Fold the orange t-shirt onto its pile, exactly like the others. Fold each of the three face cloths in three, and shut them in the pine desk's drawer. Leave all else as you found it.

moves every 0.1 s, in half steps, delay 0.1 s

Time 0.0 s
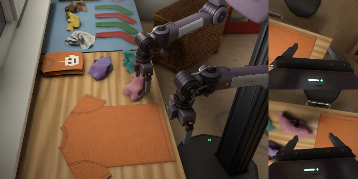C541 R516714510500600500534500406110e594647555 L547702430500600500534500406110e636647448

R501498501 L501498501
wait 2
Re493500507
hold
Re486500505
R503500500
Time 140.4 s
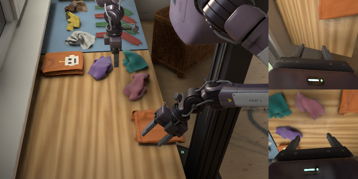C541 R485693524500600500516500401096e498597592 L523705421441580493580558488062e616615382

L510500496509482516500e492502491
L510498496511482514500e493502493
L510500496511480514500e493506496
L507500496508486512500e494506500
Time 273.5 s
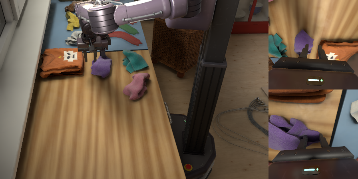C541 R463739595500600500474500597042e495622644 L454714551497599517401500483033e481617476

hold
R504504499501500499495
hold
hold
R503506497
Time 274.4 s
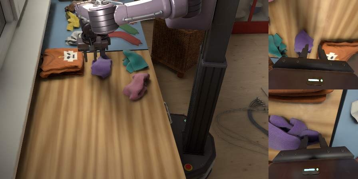C541 R463739594500600500474500596037e495623643 L454714551497599517401500483033e481617476

R503506500500500500495
R504506499
R504506499500500500494
hold
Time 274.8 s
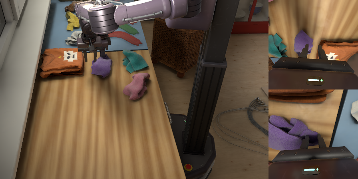C541 R463739594500600500474500596029e495623643 L454714551497599517401500483033e481617476

R503508500500500500495
hold
R504506499500500500495
hold
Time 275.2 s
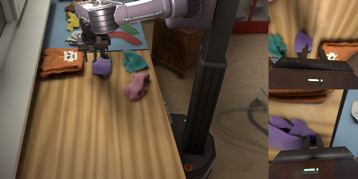C541 R463739594500600500474500596020e495623643 L454714551497599517401500483033e481617476

R504506499500500500492
R504506499500500500492
hold
hold
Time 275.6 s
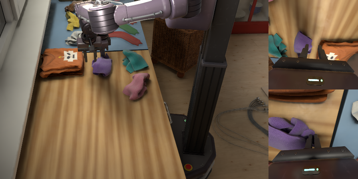C541 R464739594500600500473500596007e495623643 L454714551497599517401500483033e481617476

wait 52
R504494499499502499500 L505492487504500502500
R504484499499504499500 L508484476507500502503
R501476499500504500495 L509480469508500500500
R501470499 L511480468508502500500
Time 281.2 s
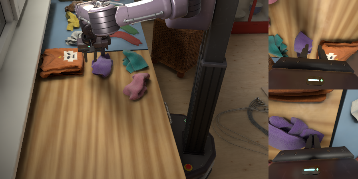C541 R464738594500600500475501597005e495622644 L454712549497598519401500483033e482617471

R501468501500504500500 L511482471507502502500
R503476500 L508486479507500502500
R501488501 L505492490
hold
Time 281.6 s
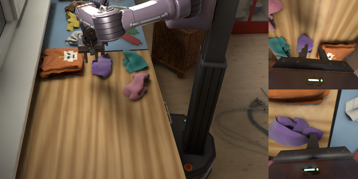C541 R464731594500600500477500597000e495619646 L456708542496597525401500483036e487615461

hold
R503490503497512500510
R505480506496524498500 L503498500
R505476509496528498500
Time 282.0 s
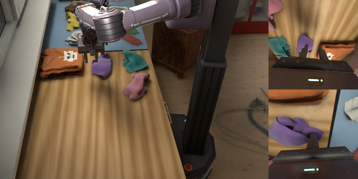C541 R464731594501600499481501598000e496618647 L456708542496597526401500484036e487615461

R504478507496528498515
R503482506494528497500
R504484507494528497505
R505488506494528500500
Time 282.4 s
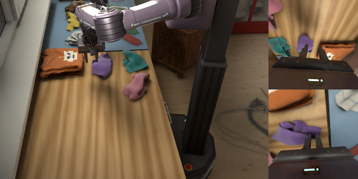C541 R464726596501600495502505600015e499618651 L456708542496597525401500484036e487615461

R505492506494528500503
R504496507493530496500
R504498507492530491500
R503500506493528490500
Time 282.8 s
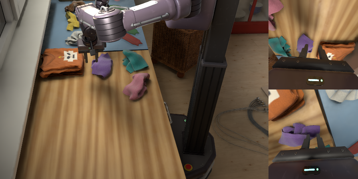C541 R465724597502599490524509597023e502619656 L456708543496597525401500484036e487615461

R504500504493528490505
R505498506492530491500
R504498507492530491503
R505500506492528491500
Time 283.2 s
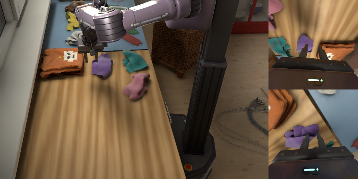C541 R465724598506598483546512588028e505621659 L456708542496597525401500484036e487615461

R504500504492528491500
R504498504492530491500
R505500506492530491505e508504509
R505500506492528491500
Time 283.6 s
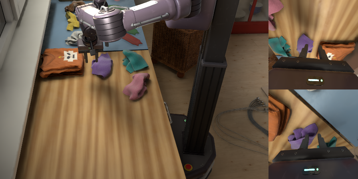C541 R466725600508597476565513574031e508623662 L456708543496597525401500484036e487615461

R505500506492528491503
R504500504492530491500
R504500504492530491500
R504500504492528491500
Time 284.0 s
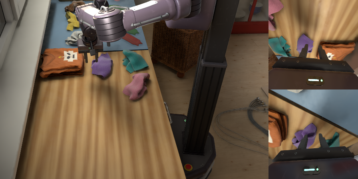C541 R467725601508594468581512557039e512624665 L456708543496597525401500484036e487615461

R507502504492528491505
R506500503492530491500
R506500503495528491500
R504500502496516496500
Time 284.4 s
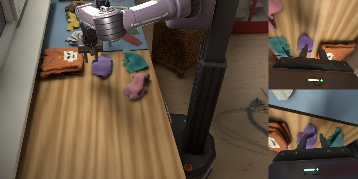C541 R467725602507591460594508534044e517627669 L456708543496597525401500484036e487615461

R503500500
hold
R501498499500500500500
R501500499500500500497
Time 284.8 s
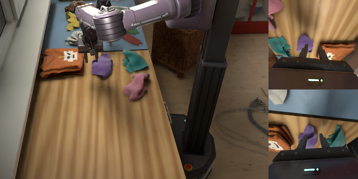C541 R467725602506591458595508530044e518627670 L456708543496597525401500484036e487615461

R504506496497506497500
R507514493496512493500
R507518493495514491500
R507518493493512493493
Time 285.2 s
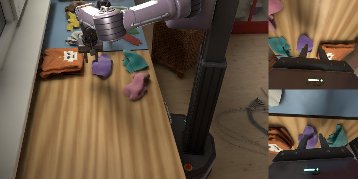C541 R468728601507589455597504523041e518629669 L456708543496597525401500484036e487615461

R506516492493512493500
R506516492495512491500
R503516489496508496500
R505518487
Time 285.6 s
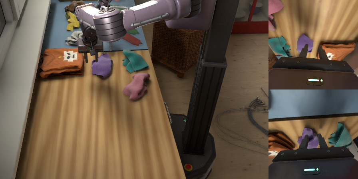C541 R469732600508587451599500515034e518631668 L456708543496597525401500484036e487615461

R503518486
R505518487500500500497
R505514490500500500497
R503508492
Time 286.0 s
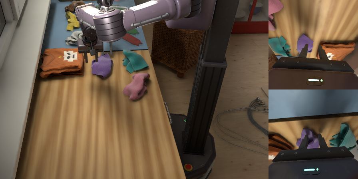C541 R470736597508586450599500515034e517634667 L456708543496597525401500484036e487615461

R503504494
hold
hold
R501498499500500500492
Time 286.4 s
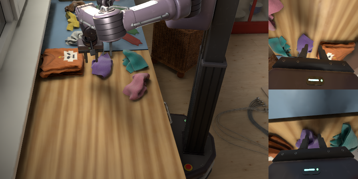C541 R470737596508586450599500515031e517635666 L456708543496597525401500484036e487615461

hold
R500498500501500501491
hold
R503498500
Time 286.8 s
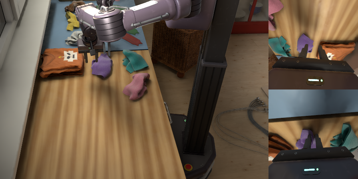C541 R469737596507587451599500515014e517635666 L456708543496597525401500484036e487615461

R503498500500500500494
hold
hold
hold
R501500499500500500495
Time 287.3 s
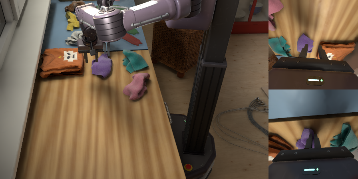C541 R470737596507587451599500515006e517635666 L456708543496597525401500484036e487615461

hold
R503498500
hold
hold
hold
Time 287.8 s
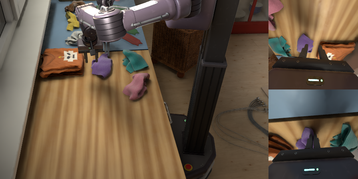C541 R470737596507587451599500515003e517635666 L456708543496597525401500484036e487615461

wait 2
R501488499 L509494483503500503512
R502476496503500500500 L515488469507500504511
R502470496 L517484462507500504500
R502468493504500502500 L517486462507502504509
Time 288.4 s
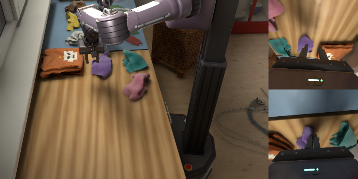C541 R469734596507587452599500515003e517634667 L458707538494596528401499483036e490615456

R502468496 L517488465507502504500
R499468496503502500500e494482503 L518490467507500504495
R500466494503502503500 L517490468507500504500
R502464493504502507500 L517490468507500504500
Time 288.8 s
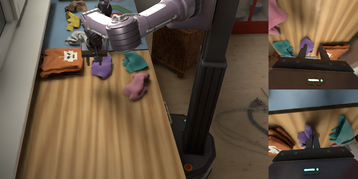C541 R469727595506588454599500514003e517631668 L461704531491594533401496484043e499614446

R502462493503504509500 L518490469507500504500
R499460493503504509500 L519492471507502504497
R497460491504504510500 L518496472507502504500
R499460490504504510500 L516498474507500504500
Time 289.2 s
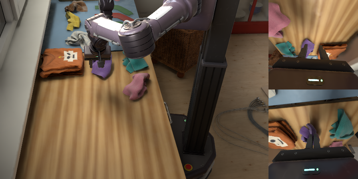C541 R469719594499590456599506511003e520627671 L465702524488592538401493485040e508614438

R500458489501504510500 L516498474510504510500
R500456489501504510500 L518498475514510515500
R500456489504504510500 L519498477515512516500
R500458489504504510500 L519500477514512517503
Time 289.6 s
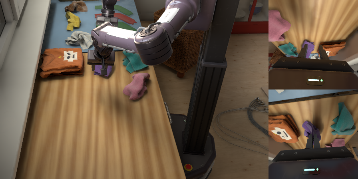C541 R468710591491590458599514508003e522624673 L468702519483587546402486488040e520614431

R500460489503502509500 L518500475514512517500
R503460489503502509500 L519500477515512516504
R503462489501504507500 L518500478515512516500
R503462489498506507500e501482504 L519500479515512516500
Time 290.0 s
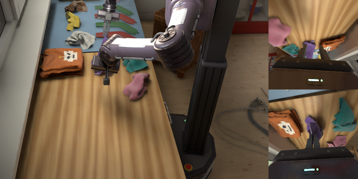C541 R469700588484590461598520506003e523621674 L472703513476577559404474496044e537613425

R505464490498506507500e503486503 L519500479515512516500
R506464489498506507500e503488503 L519500479515512516500
R506464489497506506500e501488501 L519500482515512516503
R506464489497504506500e503490503 L520502481514512517500
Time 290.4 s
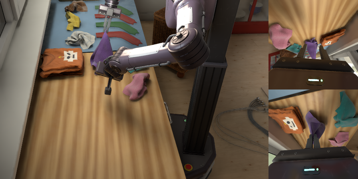C541 R469693586478589460597524502003e524619675 L475703508474568568407464501047e544612424

R509464489500504506500e499496499 L520502481514512517500
R509466489500506506500e500494503 L520502484515512516500
R507466488497506506500 L520502484515512516500
R509466489497506506500 L520502486515512516500
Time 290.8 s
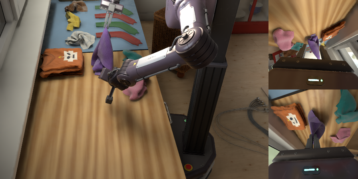C541 R471685583473588460596528498003e524617676 L480703504473557577413452505047e549611424

R510466488498506507500 L520504486515512516503
R510466488498506507500 L520504486515512516500
R510466488498504507500 L522504488515512516500
R510470488498504504500 L520504489512512516500
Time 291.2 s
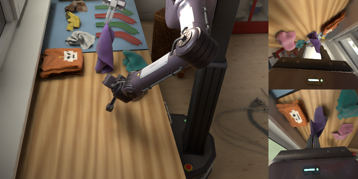C541 R472678580467586461594533493003e524615676 L484704501474544586420441506047e549611424

R507482493 L513502493507508510500
R504494499499502501500
hold
hold
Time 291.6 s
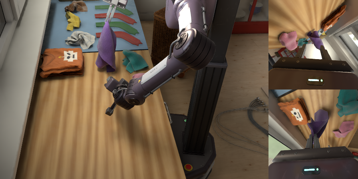C541 R473675578466585460594534492003e523614675 L485705499476539589424436507050e547612424

hold
hold
R501498501
hold
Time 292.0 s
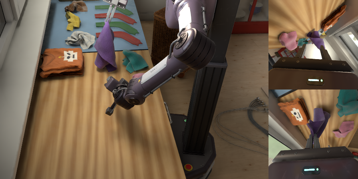C541 R473675579466585460594534492003e523614675 L485705500475539589424436507050e547612424

L501500504501500501500
R501498504
L501498504
hold
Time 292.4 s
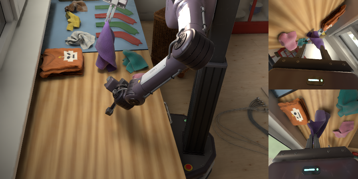C541 R473675579466585460594534492003e523614676 L485705500475538589424435507050e547612424

hold
hold
hold
R501494501 L503494500
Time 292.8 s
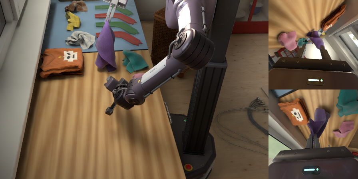C541 R473675579466585460594534492003e523614676 L485705500475538589424435507050e547612424

R501482501e499480499 L503482500e497484500
R504466502e499462499 L501466501e494468500
R504454502e499456499 L501454501e500460500
R504452502e499460499 L501452501e506460500
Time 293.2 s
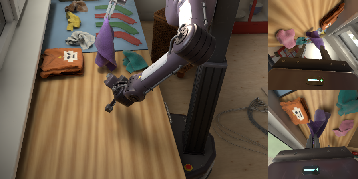C541 R473670579466585461594534492003e523609676 L485700500475538589424435507050e547608424

R501456501e499464499 L501456501e503462500
R501460501e499464499 L503460503e497464500
R501462501e499462499 L503462503e497464500
R501462501e499464499 L501462501e497464500
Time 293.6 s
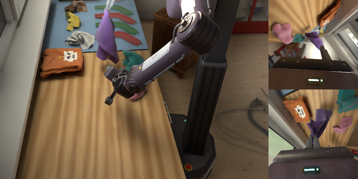C541 R473660579466585460594534492003e523601676 L485690500475538589424435507050e548600424

R501462501e499466499 L503462500e497464500
R503462503e499464499 L504462502e497464500
R503464503e499466499 L503464503e496466501
R503468503e500468500 L501468501e494470500
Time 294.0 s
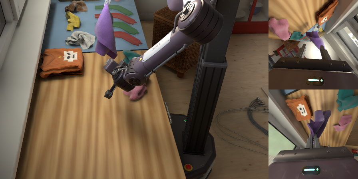C541 R473651579466585461594534492003e523591676 L485681500475538589424435507050e548589424

R501472501e499472499 L501472501e494472500
R501482501e499476499 L501482501e487476501
hold
hold
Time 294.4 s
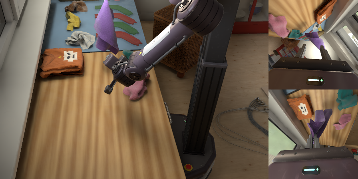C541 R473647579466585461594534492003e523586676 L485677500475538589424435507050e547585424

hold
hold
hold
hold
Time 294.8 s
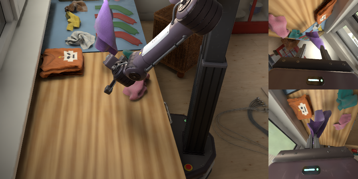C541 R473648579466585461594534492003e523586676 L485678500475538589424435507050e546585424

hold
hold
B499504502
B497512505
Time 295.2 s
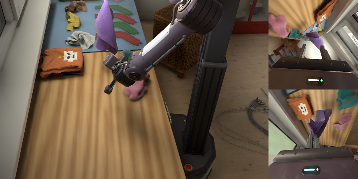C541 R473648579466585460594534492003e523586676 L485678500475538589424435507050e546585424

B494521508
R505496490501500501500 B492530511
B490537514
B488543517
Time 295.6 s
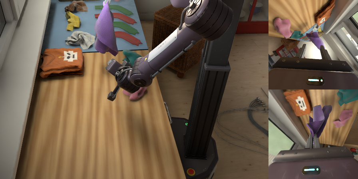C541 R475647563467585459594534495003e521586661 L489678485472538588424435504050e553585410

B487548519
B486553520
B485556521
B484557522
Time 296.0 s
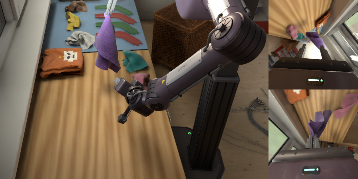C541 R479647533469585457594534500003e520586634 L498678456467538586424435499050e567585386

B484558523
B484557523
B484555521
B485551520
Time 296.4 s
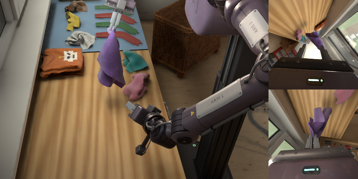C541 R485647504472585456594534506003e519586612 L509678428462538584424435495050e579585366

B487547518
B489541516
B491535513
B493527511
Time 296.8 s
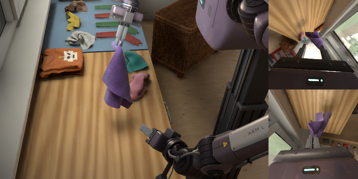C541 R492647477474585454593534512003e521586583 L521678403457538582425435490050e597585342

B495519508
B497510504
hold
hold
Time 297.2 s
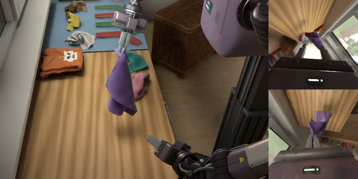C541 R494647470475585454593534513003e522586577 L524678397456538581425435489050e601585337

hold
hold
R504498496
hold
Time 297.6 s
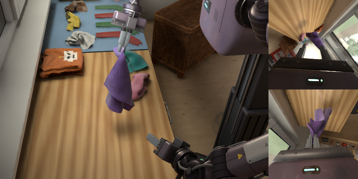C541 R494647471475585454593534513003e521586577 L524678398456538581425435489050e601585337

hold
hold
hold
hold
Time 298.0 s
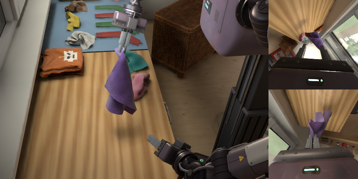C541 R494647471475585454593534513003e521586577 L524678397456538581425435489050e601585337

hold
hold
hold
hold
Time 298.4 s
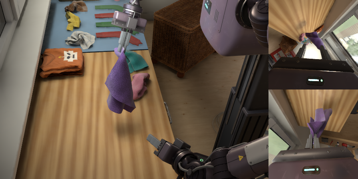C541 R494647471475585454593534513003e521586577 L524678397456538581425435489050e601585337

hold
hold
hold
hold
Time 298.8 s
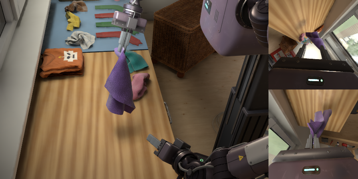C541 R494647471475585454593534513003e521586577 L524678397456538581425435489050e601585337

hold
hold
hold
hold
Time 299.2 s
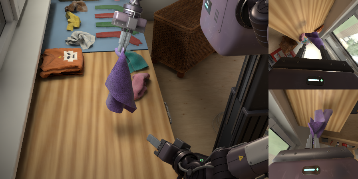C541 R494647471475585454593534513003e521586577 L524678397456538581425435489050e601585337

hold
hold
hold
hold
